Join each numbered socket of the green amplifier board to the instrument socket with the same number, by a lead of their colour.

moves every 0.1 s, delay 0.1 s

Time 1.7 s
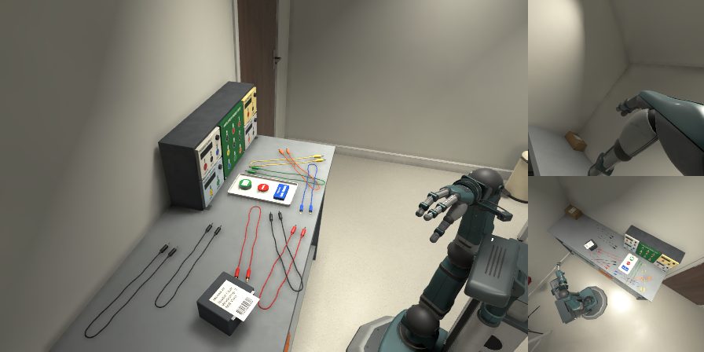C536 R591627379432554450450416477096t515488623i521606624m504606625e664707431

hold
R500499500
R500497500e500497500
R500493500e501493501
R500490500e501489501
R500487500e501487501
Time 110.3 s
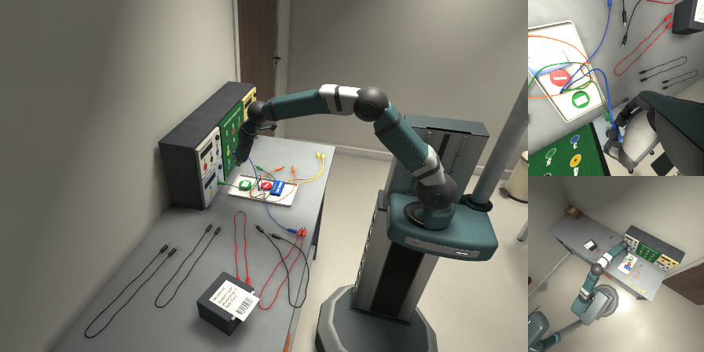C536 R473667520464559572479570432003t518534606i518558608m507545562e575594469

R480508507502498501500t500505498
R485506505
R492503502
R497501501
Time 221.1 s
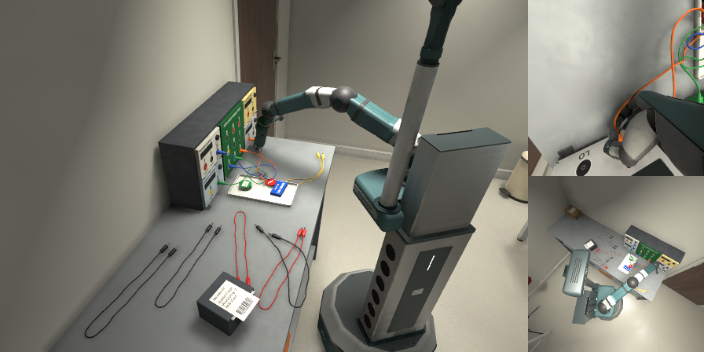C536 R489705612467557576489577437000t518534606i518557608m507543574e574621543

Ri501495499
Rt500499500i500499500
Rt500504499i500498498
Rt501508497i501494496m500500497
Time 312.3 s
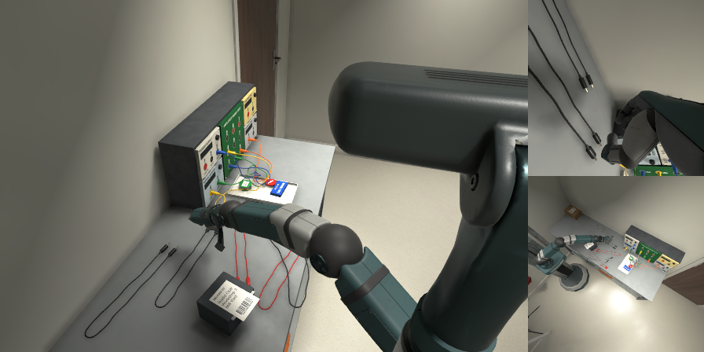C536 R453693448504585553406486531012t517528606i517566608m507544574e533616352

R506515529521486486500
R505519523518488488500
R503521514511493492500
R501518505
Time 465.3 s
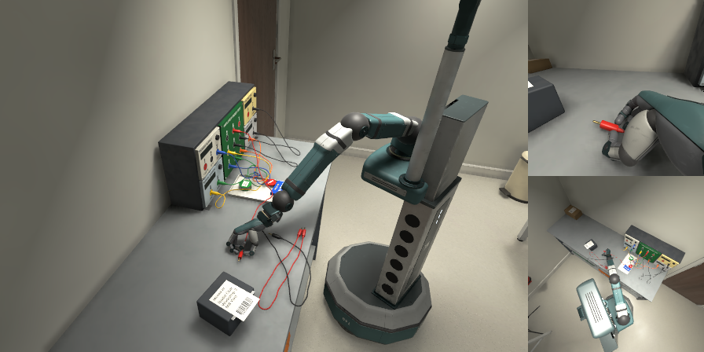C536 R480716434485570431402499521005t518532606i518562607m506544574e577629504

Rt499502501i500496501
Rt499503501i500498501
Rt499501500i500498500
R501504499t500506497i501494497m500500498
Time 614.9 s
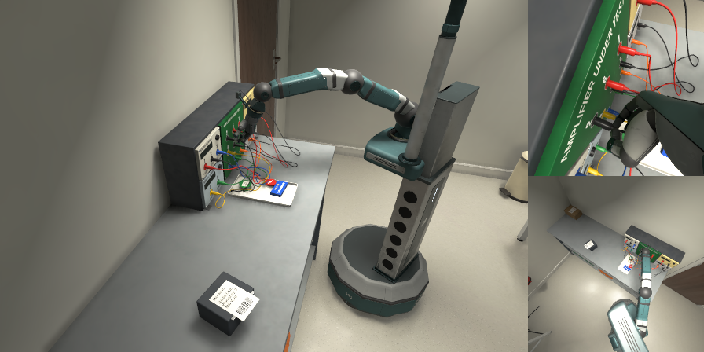C536 R469669546435557449524579556000t516538605i519552608m507543566e585613570

hold
Rm500501499
hold
hold
R493500501t503509496i502490495
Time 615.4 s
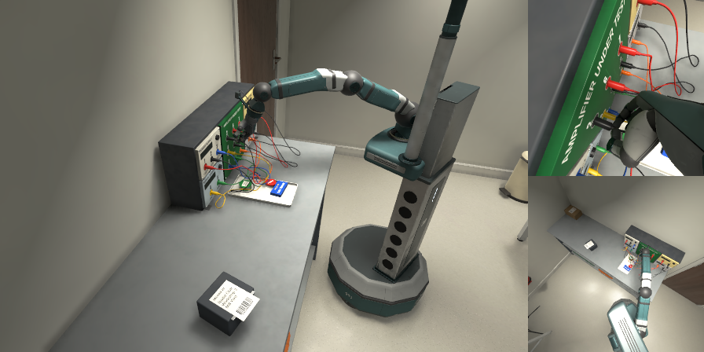C536 R469669546435557449525579556000t516538605i519552607m507544563e585615570

R495500501t502502499i500499498m500501503
R496500500t502494501i499509500m500499509
R498500500t502491503i499512500m500500507
R500501499t501490504i498512501m500500504
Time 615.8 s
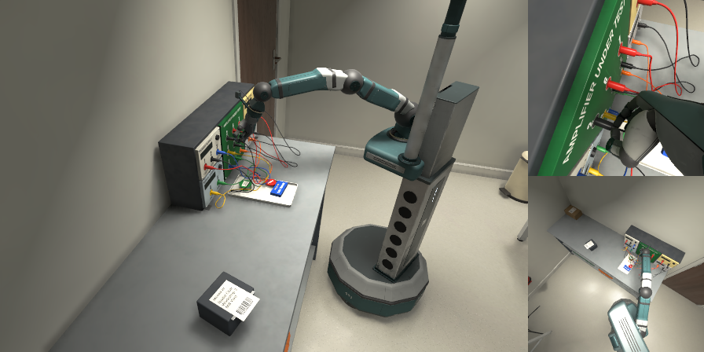C536 R468668546435556449524579556000t517537605i519556606m507544569e585613570

R502499499t502491503m500500502
R506495499t502494501i500502500m500499504
R512492500t500499499i500499500
R517486501500499499500t499502499
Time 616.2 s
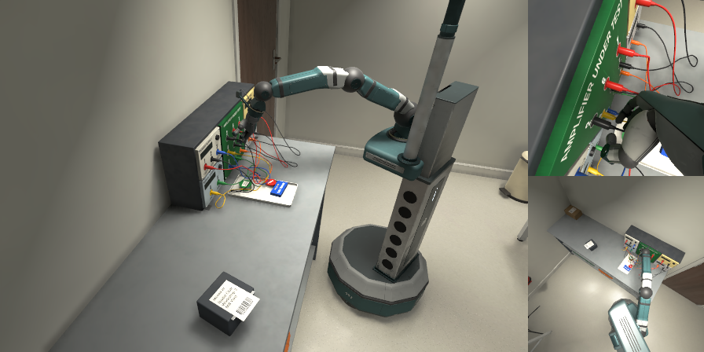C536 R470667546435556449524579556012t518527608i517566608m507543573e587611570

R522482500
R530479496500498499500
R539478494500498498500
R547483496501498495500
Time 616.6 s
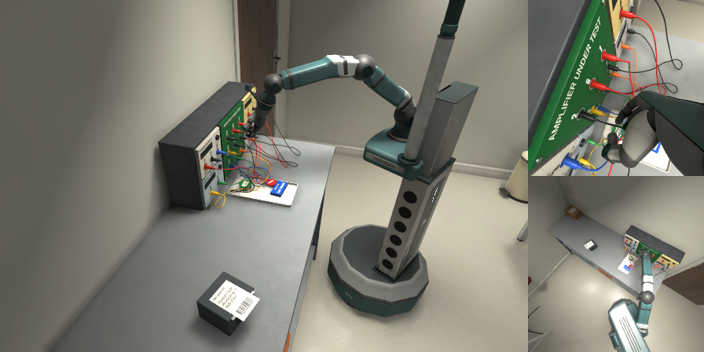C536 R482659545437557448524579557010t517529607i517565608m507543574e595599571

R552491497501498493500
R552499491502497492500
R548506482502495491500
R533516469503494490500
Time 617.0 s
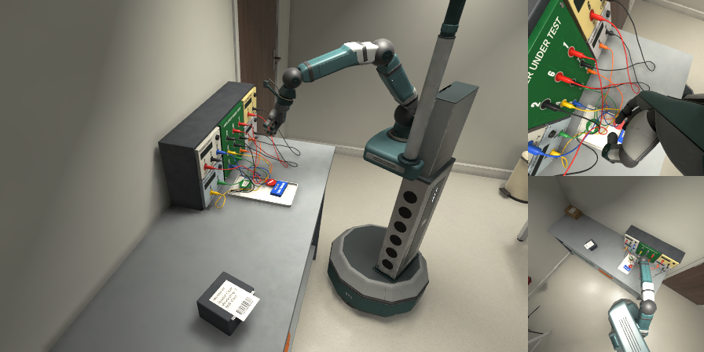C536 R504656541444563447529575559009t517529607i517565608m507543574e611585572

R519523459503493491500
R509525458503493492500
R505522463502494494500
R502516473501496496500
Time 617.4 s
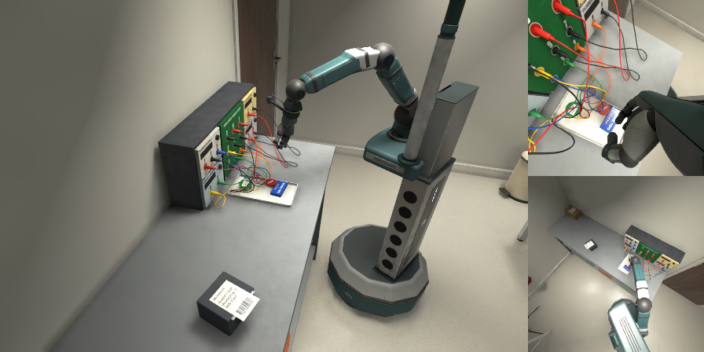C536 R512666525458572444532569565009t517529607i517565608m507543574e610587565

R501511481501497498500
R501506490
hold
R501499500500500500500
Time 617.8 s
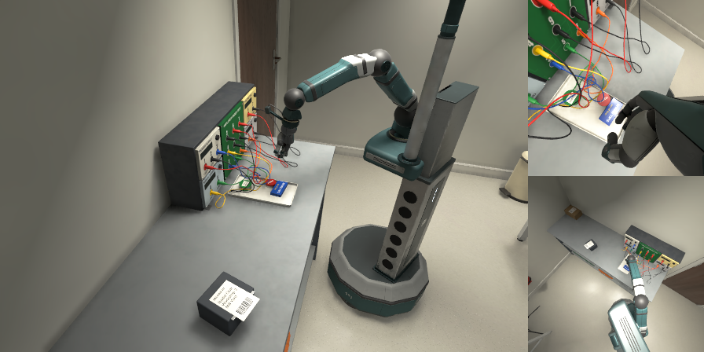C536 R513671518462573444531568567009t517529607i517565608m507543574e606592561

hold
Rt501500500
Rt512506502i499509505m499501503
R500500501t535522499i497534510m498511532
Rt545540489i505563500m495554551
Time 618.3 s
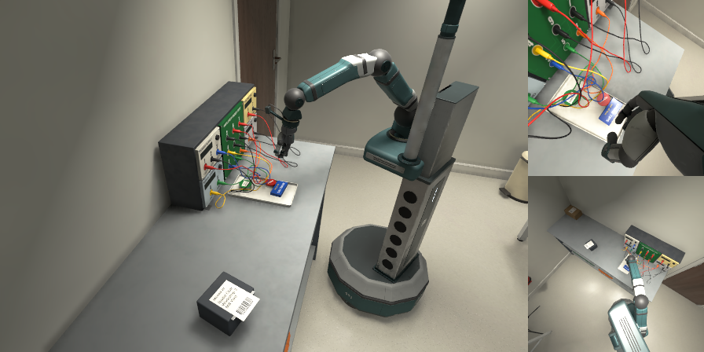C536 R513670518462573444531568567009t520530607i517566609m506543575e606592561

Rt537553475i508562488m498599530
Rt510555467i508541483m500599496
Rt492541473i507517488m502562476
Rt488522485i504506494m501513491
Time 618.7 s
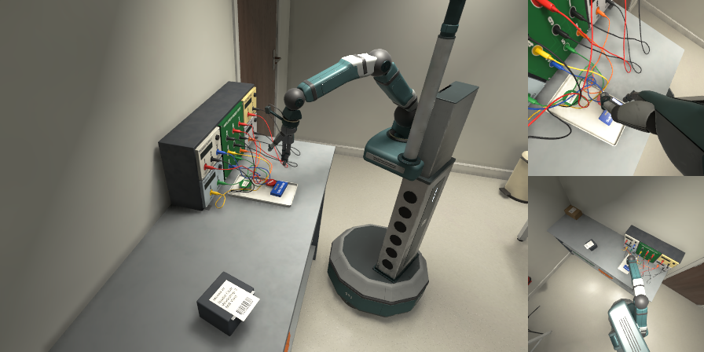C536 R513670518462573444531568567036t570582588i523634605m503631620e606592561

Rt493505499i503500500m500492506
Rt495493510i502489510m500449522
Rt490485516i503482515m501405497
Rt481480517i502478516m501406457
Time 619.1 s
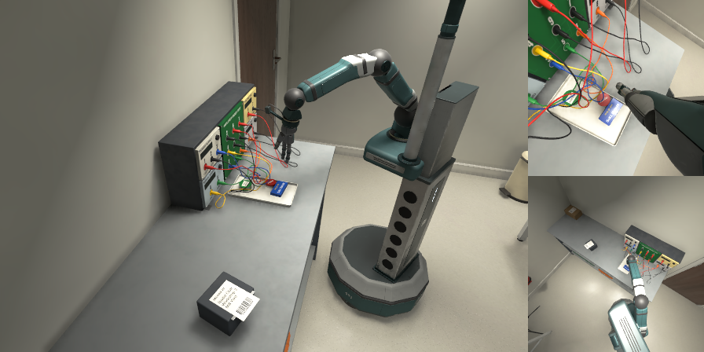C536 R513670518462573444531568567019t557601578i527637603m504634617e606592561

Rt478483511i502484510m501441442
Rt484489506
Rt494496500i500492504
Rt498497500m500500493
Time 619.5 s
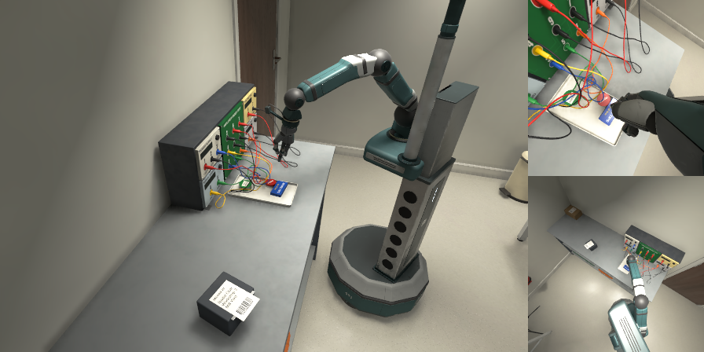C536 R513670518462573444531568567000t534581594i529615619m506540572e606592561

R500501500m500501495
R498507501
R495516501
R493524502500501500500m500500499
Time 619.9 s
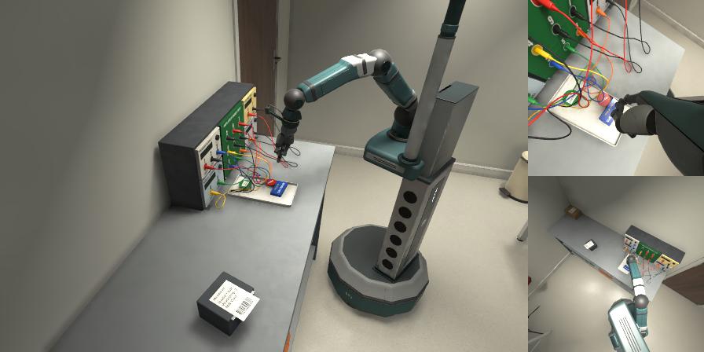C536 R512672518462573444531568567000t533579594i529610622m506540565e605592561

R491529503
R491530503500501500500
R492527503
R493524503500501500500
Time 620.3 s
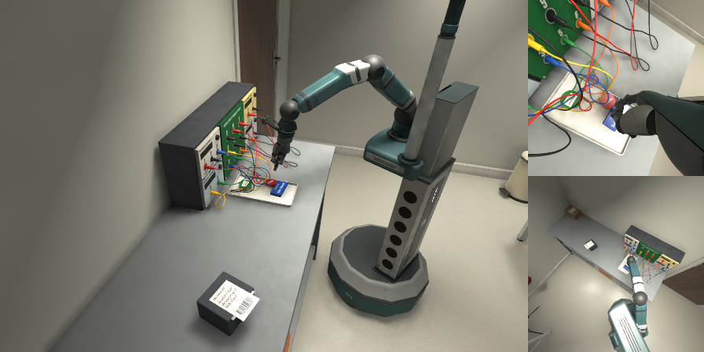C536 R509684519462574444532567567000t532578594i529610622m506540564e600597559

R495521503
R496517502
R497514501
R498508500
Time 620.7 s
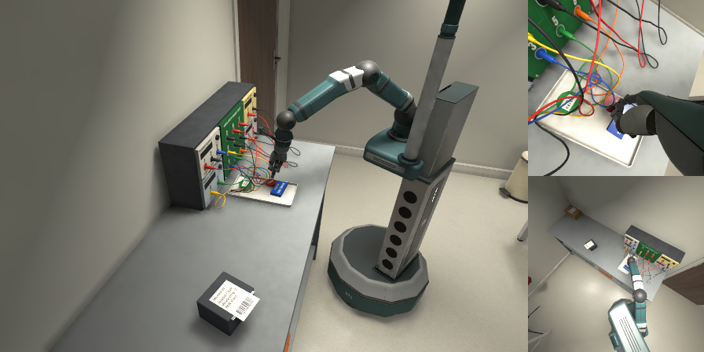C536 R506693520461574445533567566000t532578594i529610622m506540564e596602559

R499503500500501500500
hold
hold
R500503501
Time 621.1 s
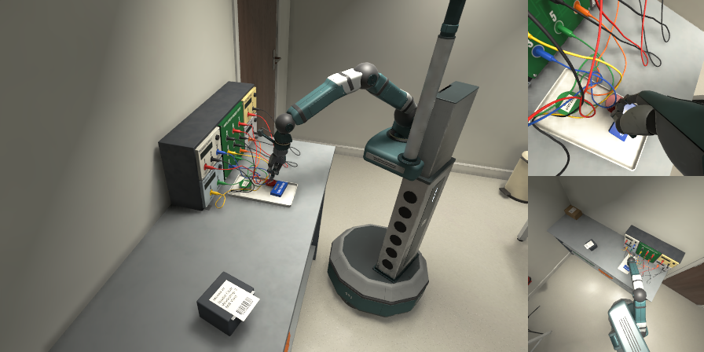C536 R505695520461574445534567566000t532578594i529610622m506540564e595603558

R500507502
R501507503
R501506502
R500506502
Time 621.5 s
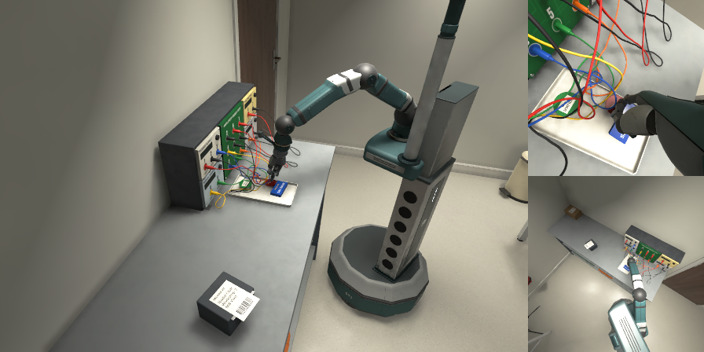C536 R505697521461574445534567566000t532578594i529609622m506540564e595604559

R500506501i500503499
hold
hold
hold
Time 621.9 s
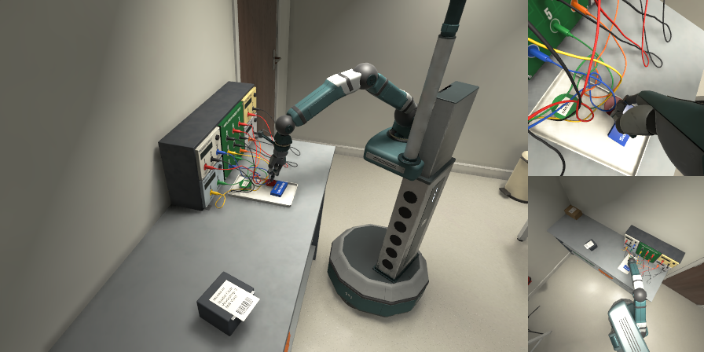C536 R506698522461574445534567566000t532578594i528605623m506540564e595604559

R498505496i501507498
R497505493i501507497
R496506490i501507497
R495507488500499501500i502506497
R494507486499498501500i502505498
